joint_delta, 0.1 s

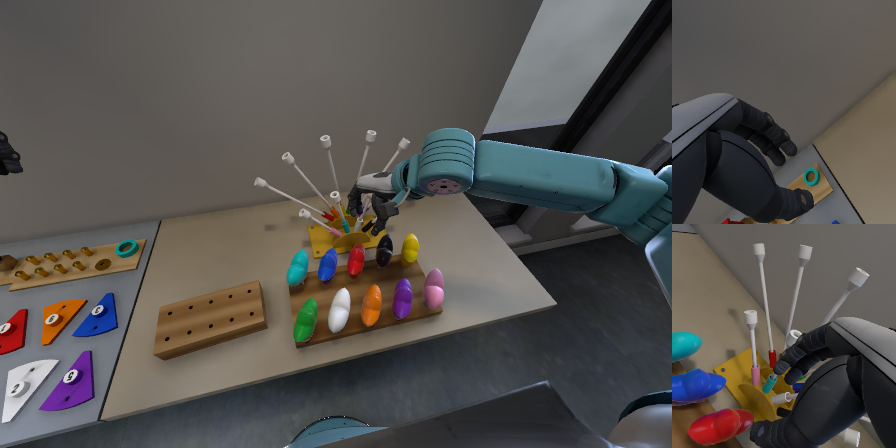R joints 75 55 -76 123 53 -67 56, 464 -161 237, -2 10 -99, 95 30 1, 50, tips 15 15 124, 24 79 125, 7 80 126. L joints 86 68 -51 108 74 -91 34, 488 360 421, 0 -1 -100, -100 0 0, 36, tips 15 -22 125, 24 -72 125, 6 -73 125. Torso joints 371. Base. Head -13 48. Camera 124 -18 626, 65 -15 -74, -23 -97 0

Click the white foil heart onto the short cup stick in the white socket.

R491502489530510528436499t500501500i500500500m500500500 L500500500500500500500499t500500500i500500500m500500500 B500500500
